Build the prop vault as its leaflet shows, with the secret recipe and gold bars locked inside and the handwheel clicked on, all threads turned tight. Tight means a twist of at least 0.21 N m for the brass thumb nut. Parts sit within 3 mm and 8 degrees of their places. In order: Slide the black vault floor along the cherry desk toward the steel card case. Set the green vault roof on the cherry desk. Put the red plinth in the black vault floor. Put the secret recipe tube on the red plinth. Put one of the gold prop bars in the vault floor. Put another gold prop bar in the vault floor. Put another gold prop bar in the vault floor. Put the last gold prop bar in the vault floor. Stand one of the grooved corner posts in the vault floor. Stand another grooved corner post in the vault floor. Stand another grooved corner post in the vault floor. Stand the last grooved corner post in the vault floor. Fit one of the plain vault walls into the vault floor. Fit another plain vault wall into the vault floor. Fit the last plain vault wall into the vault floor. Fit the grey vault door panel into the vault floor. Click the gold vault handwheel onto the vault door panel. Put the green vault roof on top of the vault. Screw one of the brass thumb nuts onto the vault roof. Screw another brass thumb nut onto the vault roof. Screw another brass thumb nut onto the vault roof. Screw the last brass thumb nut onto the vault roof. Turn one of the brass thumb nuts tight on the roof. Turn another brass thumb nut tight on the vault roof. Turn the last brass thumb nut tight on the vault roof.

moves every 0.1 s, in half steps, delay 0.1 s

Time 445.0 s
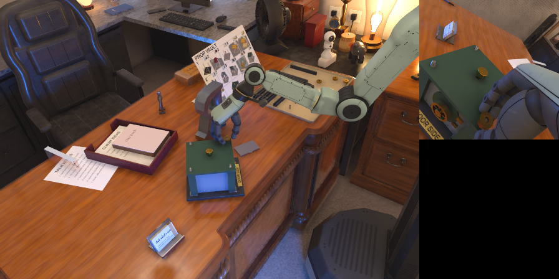C542 R499715490500600500405500469027t519528649i531573650m508576650r487549579e607680483

Rt502519495i498493497m499491497r500500497
Rt503528492i498488496m499486495r500500496
R501500503t503525492i498488495m499486494
Rt502525492i498487496r500500497
Rt502525492m500487495r500500497
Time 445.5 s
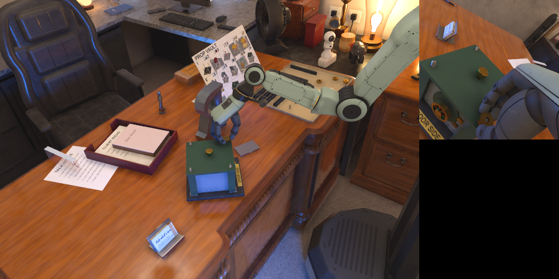C542 R499715490500600500405500469016t520536647i531572649m508573649r487549575e607680483

Rr500500497
Rr500501497
Ri497486495r500501497
R500500500500502500500
R500500500500512500500r500501497
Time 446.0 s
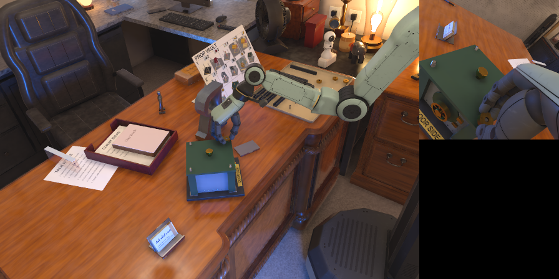C542 R499715490500600500405500469016t520536648i531572650m509573650r487550571e607680483

R502500501500522500500
R502500501500530500500
R500500500501534498500m499486494r500501499
R500500500501536498500
R502500501500536500500
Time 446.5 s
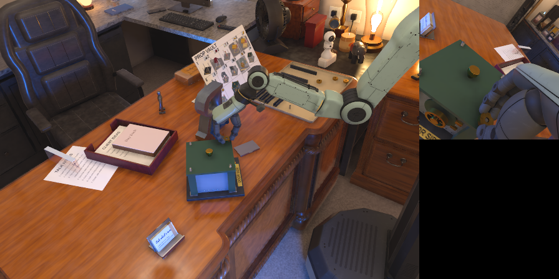C542 R499715490500600500400500493016t519536648i531572650m509573650r487551568e610682481

R502500501500530500500
R500500500500524500500
R500500500500514500500
hold
hold
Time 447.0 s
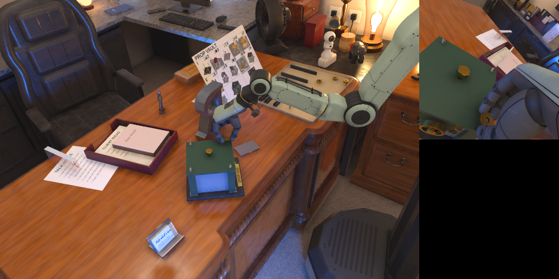C542 R499715490500600500401500515016t519536648i531571650m508573650r487551568e611683478

R500500500500510500500
R502500501500520500500
R502500501500526500500
R500500500501532498500
R500500500501534498500
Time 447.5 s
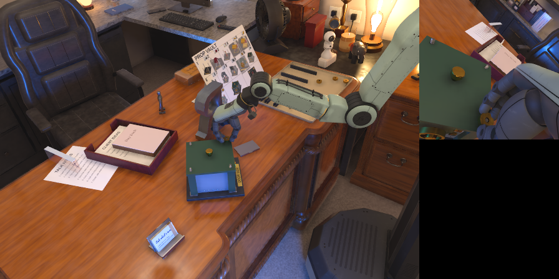C542 R499715490500600499405500531016t519536648i531571650m508573650r487551568e612683477

R502500501500532500500
R502500501502532501500
R502500501501532498500
R500500500501532498500
R502500501500532500500
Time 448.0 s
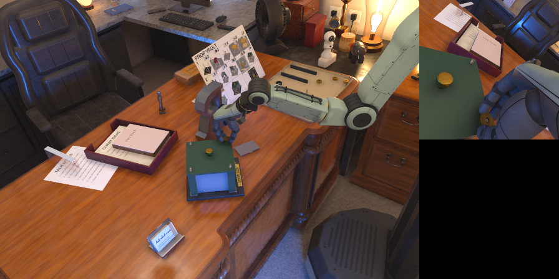C542 R499715490500600500419500558016t518536648i531571650m508573650r487551568e609682474

R502500501500528500500
R502500501500522500500
Rt506525491m499486493
hold
hold
